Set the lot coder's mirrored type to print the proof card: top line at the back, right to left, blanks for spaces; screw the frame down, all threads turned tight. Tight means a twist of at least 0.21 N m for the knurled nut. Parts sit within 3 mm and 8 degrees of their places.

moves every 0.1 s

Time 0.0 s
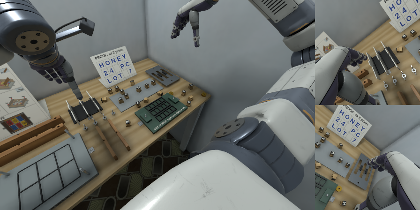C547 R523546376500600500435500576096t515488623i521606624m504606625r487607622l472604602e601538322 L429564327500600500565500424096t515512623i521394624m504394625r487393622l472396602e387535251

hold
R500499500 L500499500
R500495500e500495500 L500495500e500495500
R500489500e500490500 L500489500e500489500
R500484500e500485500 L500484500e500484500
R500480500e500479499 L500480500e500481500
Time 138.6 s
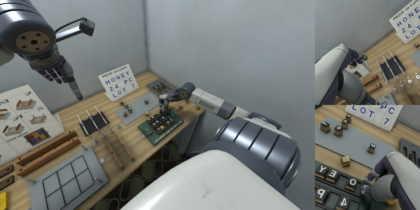C547 R503648374479596482437501578000t515539625i517550625m506544571r490541564l479539558e593603312 L429564327500600500565500424096t515512623i521394624m504394625r487393622l472396602e387535251

Rt501506498i501497499m500500499r500500499l500500499
R497498501500502500500t501503498i501499499
R492495503500505500500t501494500i499508501m500500501r500500501l500500501
R481494506500511500500t500485500i497520501m500500503r500500502l500500502
R469496510500519500500t500483500i497524501
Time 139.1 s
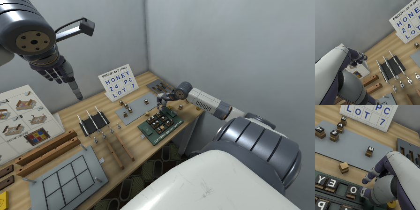C547 R500646375477596483443501582001t515534624i516555627m506544572r490541564l479540558e590605313 L429564327500600500565500424096t515512623i521394624m504394625r487393622l472396602e387535251

R457499514500526500500t500487500m500500502r500500502
R449500518500531500500l500500501
R444500520500534500500i500503499
R442499520501535500500
R441499519501535499500
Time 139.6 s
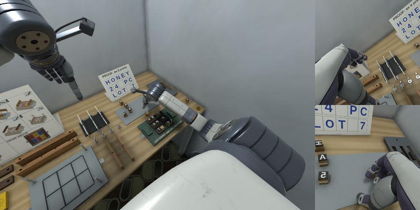C547 R472646385472596499498501600023t515521624i515573625m506544574r490541566l478539559e558623318 L429564327500600500565500424096t515512623i521394624m504394625r487393622l472396602e387535251

R442500518500535499500
R441501518500535500500t500501500
R440501518500535500500e408485506
R444503517500533499500e419471512
R450507516500530499500e426463511
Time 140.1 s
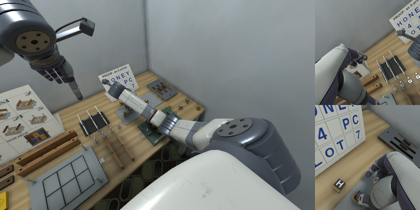C547 R443647395476596514554501584022t515521624i515573625m506544574r490541566l478539559e514619322 L429564327500600500565500424096t515512623i521394624m504394625r487393622l472396602e387535251

R461511513501524499500e439464505
R474512508500516500500
R486511504500509500500
R495508501
R499505500
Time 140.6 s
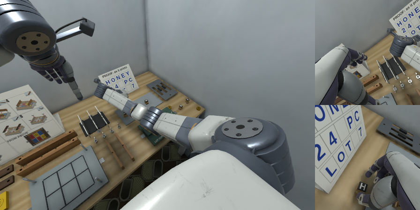C547 R433651398480596519571501571022t515522624i515573625m506544574r490541566l478539559e493607323 L429564327500600500565500424096t515512623i521394624m504394625r487393622l472396602e387535251

hold
hold
hold
hold
R501506500t500505500i500496500
R501511500
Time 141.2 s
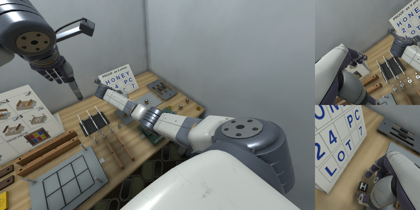C547 R434653399480596519571501571019t515524624i515572625m506544574r490541566l478539559e493607323 L429564327500600500565500424096t515512623i521394624m504394625r487393622l472396602e387535251

R501512500500501500500t500505500
R500507500t500504500i500496500
Rt500504500i500496500
Rt500504500
Rt500504500i500496500
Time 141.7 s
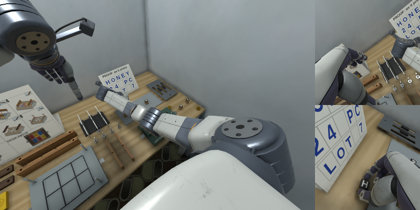C547 R434656399480596519571501570010t515530624i515567625m506544574r490541566l478539559e493607322 L429564327500600500565500424096t515512623i521394624m504394625r487393622l472396602e387535251

Rt500504500i500496500
Rt500504500i500496500
Rt500504500i500496500
R500499500t500501500i500499500
R500496500t500505498i500494498m500500499r500500499l501500499
R500489500t501511496i502488496m500500497r500500497l500500497
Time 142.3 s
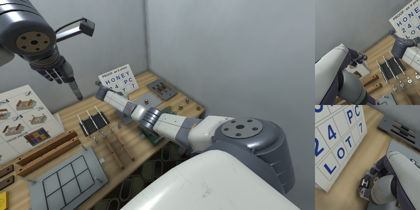C547 R434655399480596519571501570005t515533625i515563626m506544574r490541566l479539559e493607322 L429564327500600500565500424096t515512623i521394624m504394625r487393622l472396602e387535251

R500483500t501514495i502486495l501500497
R500481500m500500497r500500497
R500483500m500500497r500500497l501501498
R500489501m500500497l500500498
Rm500500497r500500497l500500498
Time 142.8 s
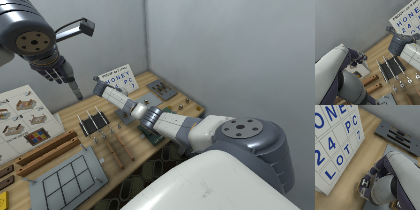C547 R434647399480596519571501570004t515534624i515562625m506544569r491541561l479540555e493607323 L429564327500600500565500424096t515512623i521394624m504394625r487393622l472396602e387535251

Rm500500497r499500497l500500498
hold
Rm500500497r500501497l500501498
R503497499500498500500
R508492497500494500500m500500497r500501498l500501498
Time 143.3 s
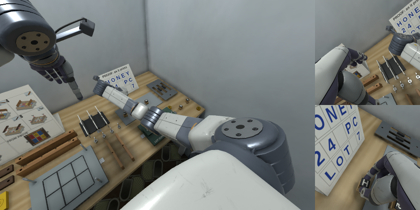C547 R434646398480596519570501572004t515534624i515562625m506544565r490541557l479541552e494607324 L429564327500600500565500424096t515512623i521394624m504394625r487393622l472396602e387535251

R519488495500488500500
R532486490500481500500
R545489486500475500500m500501499r500501499l500501499
R553494483500470500500e582528499
R557498481500466500500e590519498
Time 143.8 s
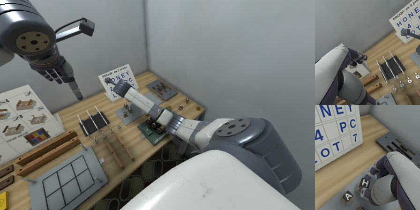C547 R454641392474596510536500593004t515534624i515562625m507545563r490542556l478542551e521620323 L429564327500600500565500424096t515512623i521394624m504394625r487393622l472396602e387535251

R558499481500464500500e593508496
R557499481499465500500e592497493
R557499481499465501500
R557500480499465501500
R558500481500465501500
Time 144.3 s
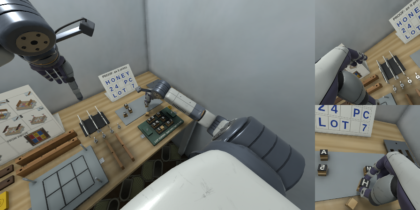C547 R480642382473596494482501598004t515534624i515562625m507545562r490542556l478542551e567618319 L429564327500600500565500424096t515512623i521394624m504394625r487393622l472396602e387535251

R554499482500467500500
R548499485500470500500
R538502488499476501500
R526508493499484501500
R514513496500491500500
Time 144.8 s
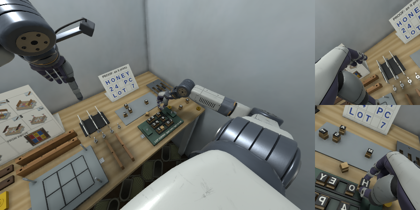C547 R502643374478596483440500580004t515534624i515562625m507545562r490542556l478542551e594599315 L429564327500600500565500424096t515512623i521394624m504394625r487393622l472396602e387535251

R506515499
R501513500
R500509500
R500504500
hold
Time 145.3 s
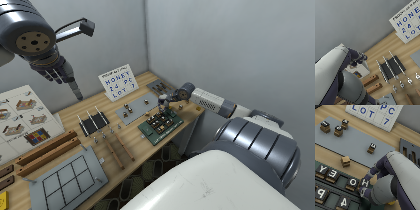C547 R503648374479596483437500578004t515534624i515562625m507545562r490542556l478542551e594600313 L429564327500600500565500424096t515512623i521394624m504394625r487393622l472396602e387535251

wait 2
R500502500
R501504499
R501506498500501501500
R501506498
R500507499
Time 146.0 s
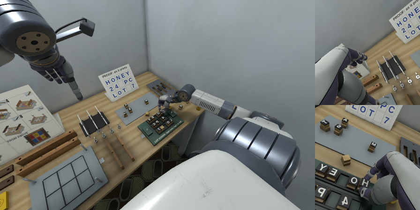C547 R503650373478596483438500578004t515534624i515562625m507545562r490542556l478542551e595601312 L429564327500600500565500424096t515512623i521394624m504394625r487393622l472396602e387535251

R500507500
R500506500
R500505500
hold
hold
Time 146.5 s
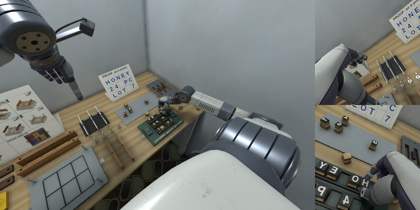C547 R503652373478596483438500578004t515534624i515562625m507545562r490542556l478542551e594602312 L429564327500600500565500424096t515512623i521394624m504394625r487393622l472396602e387535251

hold
R500502500t501510497i502489497r500501500
R500500500t500504499i500496499
R500496500t500499500i500501500r500499500
R499491500500499499500t500497500i500503500r500499500
R494486500500496499500t500495500i500505500
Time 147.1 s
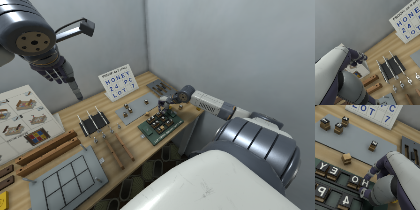C547 R503651373479596483438500578007t515532624i515564625m507545562r490542556l478542551e594601312 L429564327500600500565500424096t515512623i521394624m504394625r487393622l472396602e387535251

R487485500501492499500t500489500i500510500m500500502r500499502l500499501
R473490500503483498500i500507500m500498507r500499506l501498505
R461496499504475497500m500499508r500499505l500498504
R450498500505468496500m500499508l501498506
R444499499506464497500m500500505r500500505l500500503
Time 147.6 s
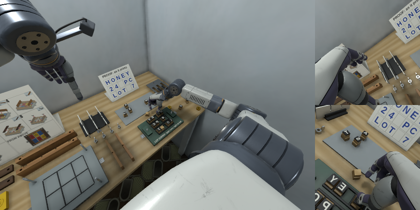C547 R491647373487597482419500559021t515522624i515572625m507543569r491541561l478540555e583602324 L429564327500600500565500424096t515512623i521394624m504394625r487393622l472396602e387535251

R440498498508462498500m500500504l500500503
R440498497508461498500l500500502
R440498497509462499500
R441498498508462501500
R447499498508465502500l501500501
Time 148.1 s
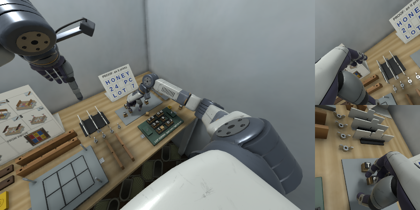C547 R459646372501600492401500489021t515521624i515572625m507543574r491541565l478539559e550607337 L429564327500600500565500424096t515512623i521394624m504394625r487393622l472396602e387535251

R455500498507470502500
R468506498505478501500
R480511499503486501500
R491511500
R497507500
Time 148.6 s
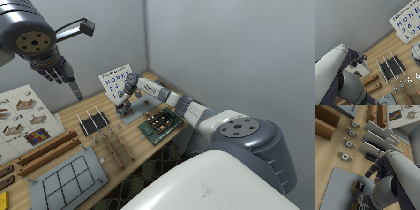C547 R444649372500600500410500456021t515521624i515572625m507543574r491541565l479539559e531605339 L429564327500600500565500424096t515512623i521394624m504394625r487393622l472396602e387535251

hold
hold
hold
R501506500t500504500i500496500
R501512499500499500500
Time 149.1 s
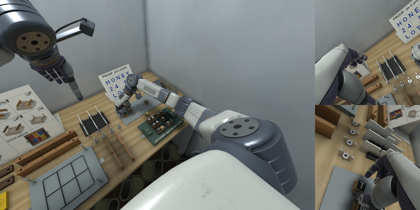C547 R444652372500600500410500456019t515523624i515571625m507543574r491541565l479539559e531606339 L429564327500600500565500424096t515512623i521394624m504394625r487393622l472396602e387535251

R500512499t500504500
R499507500t500503500i500496500
R500503501t500503500
R500501500t500503500i500496500
Rt500503500i500496500
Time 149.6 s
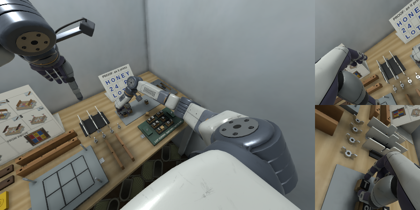C547 R444654371500600500411500455012t515527624i516566625m507543574r491541565l479539559e530607338 L429564327500600500565500424096t515512623i521394624m504394625r487393622l472396602e387535251

Rt500503500i500496500
Rt500504500i500496500
Rt500499500i500496500
R500498500i500496500
R500495500t500502500i500498500
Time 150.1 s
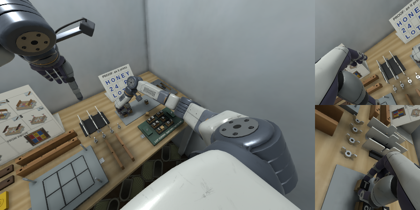C547 R444654371500600500411500455009t515528624i516560625m507544574r491541565l479539559e530607338 L429564327500600500565500424096t515512623i521394624m504394625r487393622l472396602e387535251

R500488500t500509498i501494498m500500498r499500499l500500499
R500483500t501514497i502490496m500500497r499500497l500500497
R500481500t501514496i502487495
R500484500i502487495m500500497r500500497
R500490500t501513496m500500497r500500497l501501498
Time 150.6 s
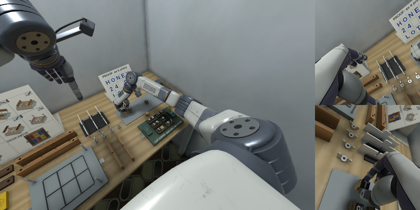C547 R444647371500600500411500455005t515531624i516559625m507544571r490540563l479540557e531605340 L429564327500600500565500424096t515512623i521394624m504394625r487393622l472396602e387535251

Rm500500497l501501498
Rm500500497r500500497l501501498
Rm500500497r500501497l500500498
hold
R504497499500503500500m500500497r500501497l500500498
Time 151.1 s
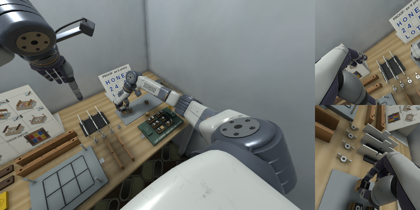C547 R444646371500600500411500455005t515531624i516559625m507544567r490541559l479540554e531604340 L429564327500600500565500424096t515512623i521394624m504394625r487393622l472396602e387535251

R510493497500506500500
R522490493500513500500m500500497r500501498l500501498
R535489488500521500500
R548492484500529500500
R557496480500534500500m500501499r500501499
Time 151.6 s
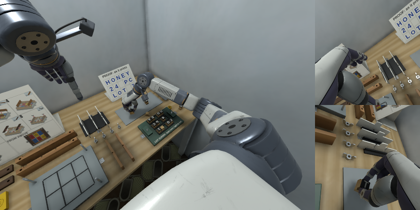C547 R460642366500600500401500488005t515532624i516559625m507544563r490542556l478541551e551607337 L429564327500600500565500424096t515512623i521394624m504394625r487393622l472396602e387535251

R562499478500537500500
R562500477499538501500e578485469
R559500478499537501500e569477469
R554500479499534500500e560469473
R550500480499531500500e549469475
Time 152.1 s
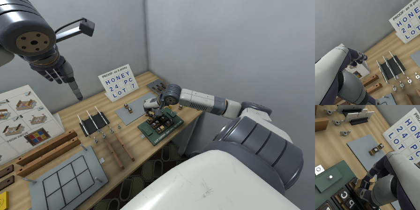C547 R490641356499600501413499549006t515532624i516559625m507545563r490543556l478541551e589597322 L429564327500600500565500424096t515512623i521394624m504394625r487393622l472396602e387535251

R548501481499530500500e540478470
R545503482499528499500e532492464
R535507487499522499500e520503466
R524513492499514499500
R512516497499507499500
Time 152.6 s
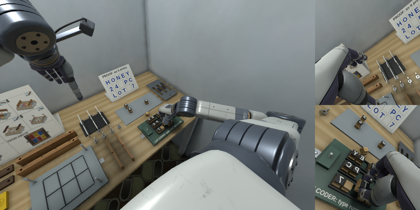C547 R507644349499600500436499577006t515532624i516559625m507545563r490543556l478541551e603593307 L429564327500600500565500424096t515512623i521394624m504394625r487393622l472396602e387535251

R504516499
R500512500
R500507500
hold
hold
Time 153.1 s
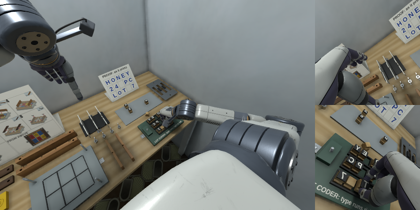C547 R508648349500600500437500578006t515532624i516559625m507545563r490543556l478541551e603596304 L429564327500600500565500424096t515512623i521394624m504394625r487393622l472396602e387535251

hold
R500501500
hold
R500501500
R500503499500501500500
R500505499500502501500
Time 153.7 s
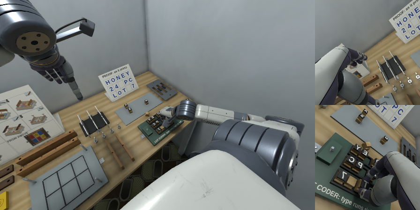C547 R508649349500600500437500578006t515532624i516559625m507545563r490543556l478541551e603596304 L429564327500600500565500424096t515512623i521394624m504394625r487393622l472396602e387535251

R500507499
R500507500
R500506500
R500505500
R500505500
